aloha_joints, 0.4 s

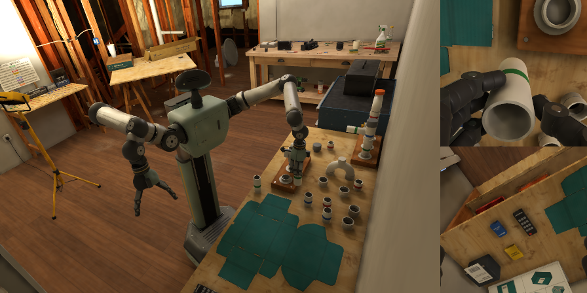R joints 11 135 -1 108 -74 42 31, 404 -498 400, 16 -1 -99, 14 99 1, 126, tips 0 -75 145, 23 74 147, 0 74 147, -23 74 147. L joints 120 35 -121 98 -72 21 77, 557 221 188, 1 -1 -100, -30 95 -2, 35, tips 0 24 144, 23 -16 145, 0 -29 147, -23 -18 146. Torso joints 710. Base. Camera 1164 -714 1102, -67 50 -55, 66 74 -13
[2.087, 0.614, -2.120, 1.714, -1.258, 0.375, 1.349, 0.28, 0.000, 0.024, 0.144, 0.023, -0.016, 0.145, 0.000, -0.029, 0.147, -0.023, -0.018, 0.146, 0.198, 2.365, -0.022, 1.884, -1.294, 0.740, 0.537, 1.00, 0.000, -0.075, 0.145, 0.023, 0.074, 0.147, 0.000, 0.074, 0.147, -0.023, 0.074, 0.147, 0.710, 0.000, 0.000, 0.000]

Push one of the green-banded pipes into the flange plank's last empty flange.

[2.144, 0.841, -2.157, 2.055, -1.250, 0.269, 1.451, 0.16, 0.000, 0.009, 0.139, 0.023, -0.015, 0.145, 0.000, -0.008, 0.140, -0.023, -0.015, 0.145, 0.194, 2.366, -0.021, 1.881, -1.293, 0.739, 0.537, 1.00, 0.000, -0.075, 0.145, 0.023, 0.074, 0.147, 0.000, 0.074, 0.147, -0.023, 0.074, 0.147, 0.710, 0.000, 0.000, 0.000]
